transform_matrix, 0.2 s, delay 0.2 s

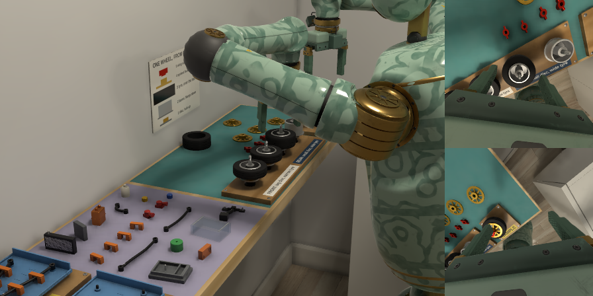R 482 -313 131, 0 0 -100, -32 -95 0, 110. L 431 10 89, 11 -7 -99, -51 -86 0, 82. Camera -271 1196 558, 55 -75 -36, -81 -59 -1
right matrix: 0.948 -0.317 0.000 0.482 -0.317 -0.948 0.000 -0.313 0.000 0.000 -1.000 0.131; gripper: 0.110
left matrix: 0.856 -0.507 0.105 0.431 -0.503 -0.862 -0.067 0.010 0.125 0.005 -0.992 0.089; gripper: 0.082

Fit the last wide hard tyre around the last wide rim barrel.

left matrix: 0.936 -0.334 0.109 0.481 -0.332 -0.943 -0.040 0.018 0.116 0.001 -0.993 0.134
